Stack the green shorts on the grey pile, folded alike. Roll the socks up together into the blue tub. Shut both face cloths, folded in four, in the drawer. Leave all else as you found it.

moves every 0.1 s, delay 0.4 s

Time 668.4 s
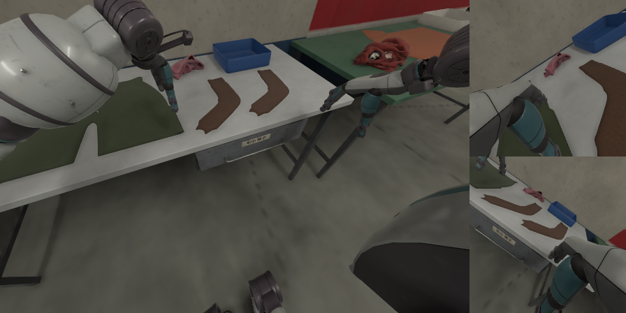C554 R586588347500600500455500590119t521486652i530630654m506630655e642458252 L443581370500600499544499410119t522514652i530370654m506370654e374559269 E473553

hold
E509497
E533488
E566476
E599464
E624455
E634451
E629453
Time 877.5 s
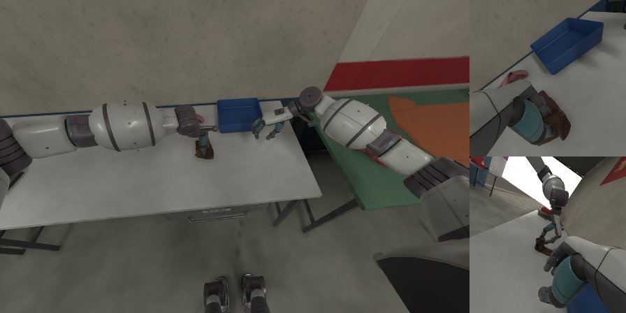C555 R534644379474597500403474501037t522529653i530586655m506587654e635597290 L461660369501597476505476403005t522459654i530433655m507434655e366568298 E494554

hold
hold
hold
hold
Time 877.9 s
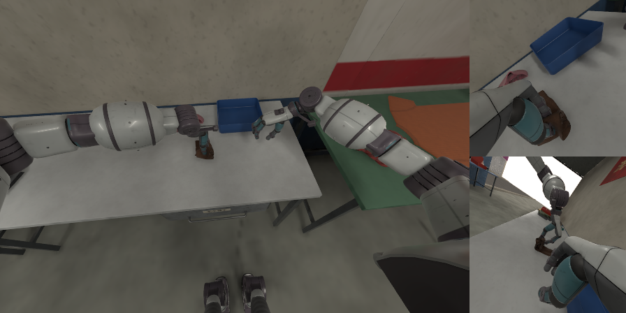C555 R534644379474597500403474501037t522529653i530586655m506587654e635597290 L461660369501597475505475403005t522459654i530433655m507434655e366568298 E494554

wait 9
L500499502498500500500
L499498504495499499500
L499498506493499499500
L499498506492499500500
L499498507491499500500
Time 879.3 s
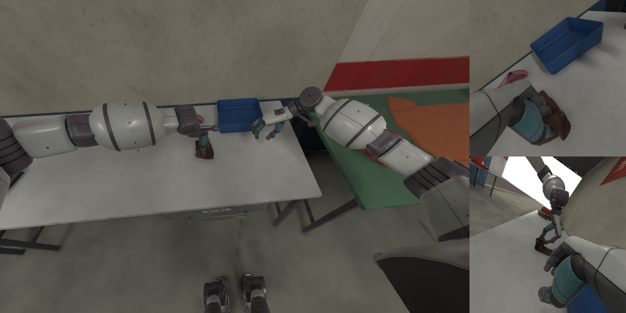C555 R534644379474597500403474501037t522529653i530586655m506587654e635597290 L461660369501597475505475403005t522459654i530433655m507434655e366568298 E494554

L499498508490499499500
L499499509489498499500
L498499510487498499500
L498500511486498499500
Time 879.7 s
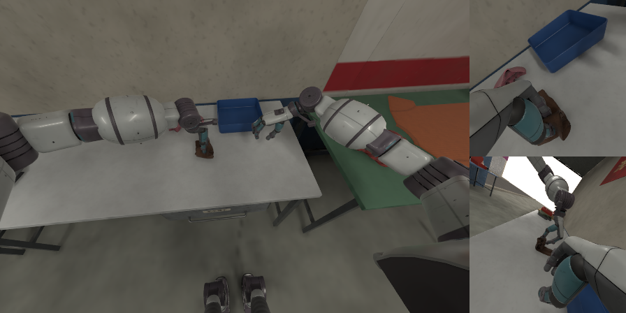C555 R534644379475597500403475501037t522529653i530586655m506587654e635597290 L461659371502594465506465406005t522459654i530434655m507434655e368567301 E494554

L498502512486498499500e520501515
L498504513486498499500e523502515
L498505513486498498500e524505515
L498506512486498498500
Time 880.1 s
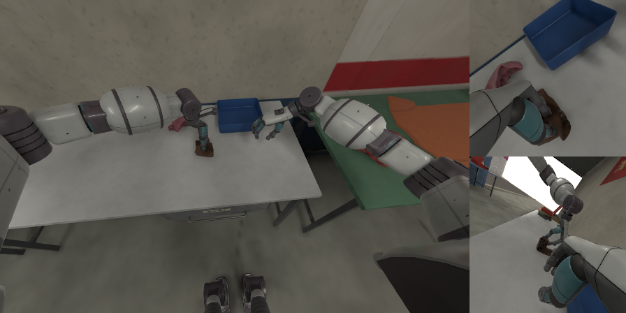C555 R534644379475597500403475501037t522529653i530586655m506587654e635597291 L461658374505586449508449414005t522459654i529434655m507434655e373567305 E494554

L498507511487499499500
L498506510489499499500i499526488
L498507509490498499500
L498508508491498499500
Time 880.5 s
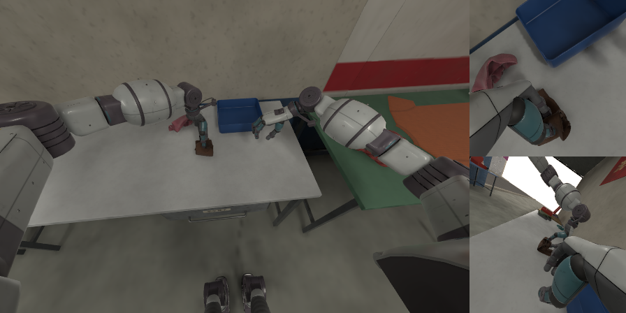C555 R534645379475597500403475501037t522529653i530586655m506587654e635597291 L460660379509573432508432427005t522460654i529434655m507434655e383568312 E494554

L499506508493499499500
L499506507494499499500t504458482
L499506505494499500500
L499504502
